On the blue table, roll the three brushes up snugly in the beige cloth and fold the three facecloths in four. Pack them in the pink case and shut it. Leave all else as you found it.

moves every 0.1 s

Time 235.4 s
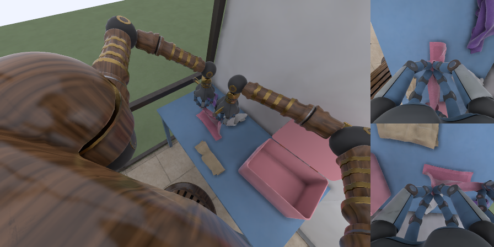C558 R558671365500600500509500600012t500487678i514503678m501518675r488503677e627588286 L531679400500600499518501598010t500515679i514499679m498486679r484501680e439557386 E535558

R511512505 L509511505
R511512505e498505500 L509510505
R511512506 L509510504
R511511506 L510509505
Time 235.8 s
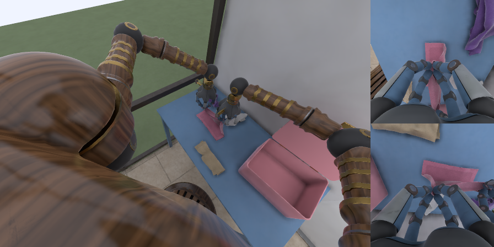C558 R563677368500600500509500600012t500487678i514503678m501518675r488503677e627590286 L535685403500600499518501598010t500515679i514499679m498486679r484501680e444562386 E535558

R511511506 L510508505
R512511507 L510508505
R512510507 L510508505e518511501
R512510506 L510507506
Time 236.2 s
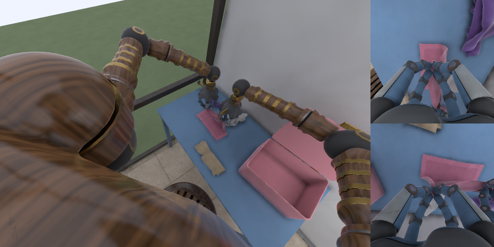C558 R568683371500600500509500600012t500487678i514503678m501518675r488503677e626593285 L539689406500600499518501598010t500515679i514499679m498486679r484501680e449566387 E535558

R512510506 L510507506
R512510507e494503503 L510508505
R512510507 L510508505
R512510507 L510508506
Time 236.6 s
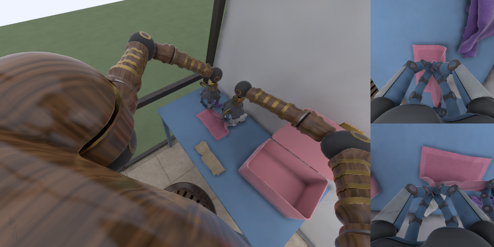C558 R573688375500600500509500600012t500487678i514503678m501518675r488503677e625594286 L543693409500600499518501598010t500515679i514499679m498486679r484501680e455570387 E535558

R511510506 L509507505
R506505503 L506503502
hold
R500497498
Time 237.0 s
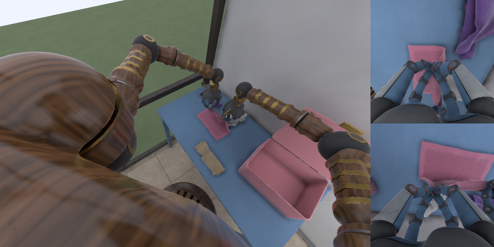C559 R576691376500600500509500600012t500487678i514503678m501518675r488503677e624596286 L546696411500600500518500598010t500515679i514499679m498486679r484501680e457573386 E535558

hold
L500498499
hold
hold
L500498500
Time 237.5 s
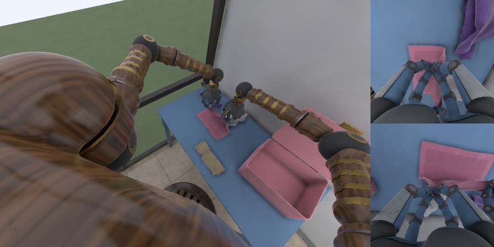C559 R576691377500600500509500600012t500487678i514503678m501518675r488503677e624596286 L546696411500600500518500598010t500515679i514499679m498486679r484501680e457573386 E535558

hold
hold
hold
R496502495500501500500 L498500497
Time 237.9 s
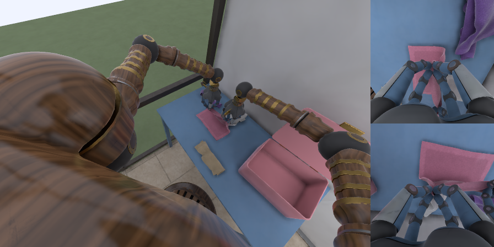C559 R576691376500600500509500600012t500487678i514503678m501518675r488503677e624596286 L546696411500600500518500598010t500515679i514499679m498486679r484501680e457573386 E535558

R491505491500502500500 L496503495
R488506489 L495504495
R489505489500501500500 L494503495
R489506489500502500500 L494503495
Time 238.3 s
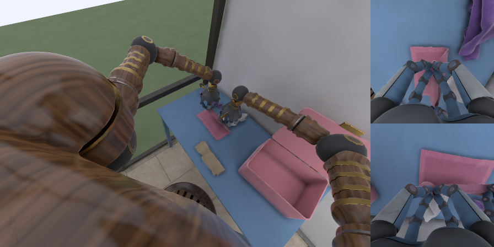C559 R571694372500600500511500599012t500487678i514503678m501518675r488503677e624598285 L543698410500600500518500598010t500515679i514499679m498486679r484501680e456574386 E535558

R489506490500502500500e496506500 L495503495
R489506490e496505501 L495503495
R489506490500501500500e496506500 L495503495
R490507490500502500500 L495504496
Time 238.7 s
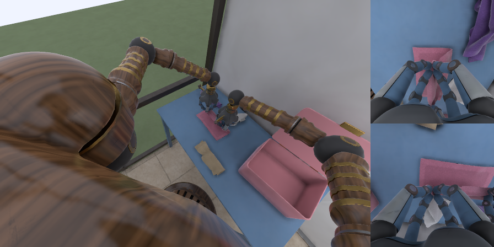C558 R566698368500600500514500599012t500487678i514503678m501518675r488503677e623600284 L541701408500600500518500598010t500515679i514499679m498486679r484501680e454575386 E535558

R492508491 L495506496
R492509491500501501500 L495508495500501500500
R492510491500502501500 L495508496e504508499
R493511491 L495508496501502500500
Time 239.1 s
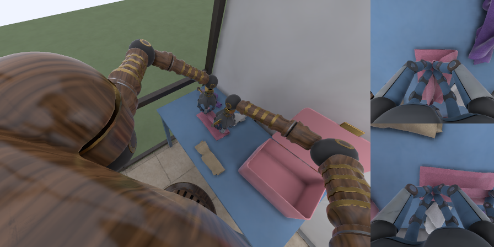C558 R562703365500600500516500599012t500487678i514503678m501518675r488503677e622604283 L539705407500600500519500598010t500515679i514499679m498486679r484501680e453577386 E535558

R494511491500501500500 L496508496
R494511491 L496509496500501500500
R494510491500501500500 L495508497500501500500
R496505494 L496505498
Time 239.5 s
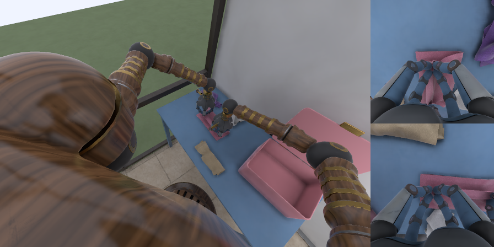C558 R560708362500600500517500598011t500487678i514503678m501518675r488503677e621608282 L537709406501600500521500598010t500515679i514499679m498486679r484501680e452579385 E535558

hold
hold
hold
R499502497 L498501498
R497507496e494503503 L497504497
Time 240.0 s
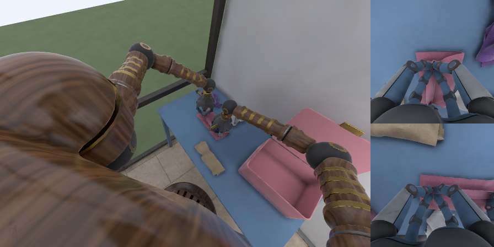C558 R559709362500600500517500598011t500487678i514503678m501518675r488503677e620608282 L537710406501600500521500598010t500515679i514499679m498486679r484501680e451580385 E535558

R496509495 L496506497
R496507495 L496506497
R497506496 L497505497
R499505497 L499503498
